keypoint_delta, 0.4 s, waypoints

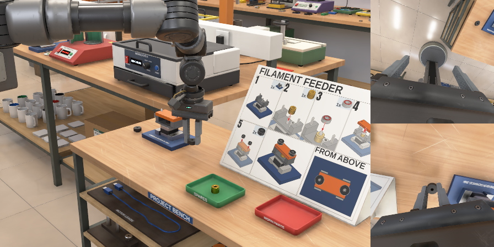R 16 550 1292, 0 100 -1, -91 0 41, 23. L -460 263 1511, 0 100 0, 73 0 -68, 110. Base. Camera 596, 0 36 93, 100 1 0

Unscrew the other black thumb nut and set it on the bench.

R500532499478500508522500496 L499500499 B500500500
